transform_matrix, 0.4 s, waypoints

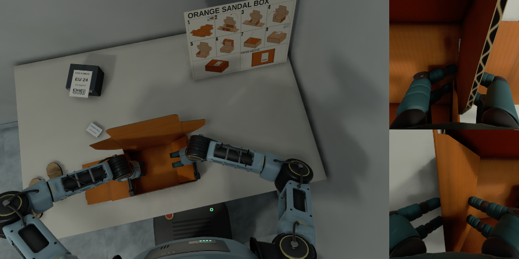R 377 -25 44, -2 19 -98, -10 98 19, 39, tips 19 -26 110, 19 29 113, -19 29 113, -19 -26 110. L 355 191 11, 0 0 -100, -11 99 0, 0, tips 18 14 119, 19 -2 125, -19 -7 122, -19 7 121. Base. Camera 251 -39 1118, 22 -3 -98, -13 -99 0
right matrix: -0.994 -0.104 -0.023 0.377 -0.107 0.977 0.186 -0.025 0.003 0.187 -0.982 0.044; gripper: 0.039; thumb: 0.019 -0.026 0.110; index: 0.019 0.029 0.113; middle: -0.019 0.029 0.113; ring: -0.019 -0.026 0.110
left matrix: -0.994 -0.112 -0.001 0.355 -0.112 0.994 -0.004 0.191 0.001 -0.003 -1.000 0.011; gripper: 0.000; thumb: 0.018 0.014 0.119; index: 0.019 -0.002 0.125; middle: -0.019 -0.007 0.122; ring: -0.019 0.007 0.121
base: 0.000 0.000 0.000

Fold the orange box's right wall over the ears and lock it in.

right matrix: -0.994 -0.105 -0.003 0.377 -0.105 0.994 0.004 -0.029 0.002 0.004 -1.000 0.019; gripper: 0.011; thumb: 0.019 -0.013 0.102; index: 0.019 0.006 0.100; middle: -0.019 0.006 0.099; ring: -0.019 -0.006 0.097
left matrix: -0.994 -0.110 0.000 0.354 -0.110 0.994 -0.002 0.193 0.001 -0.002 -1.000 0.006; thumb: 0.018 0.013 0.120; index: 0.019 -0.001 0.125; middle: -0.019 0.005 0.115; ring: -0.019 -0.004 0.116
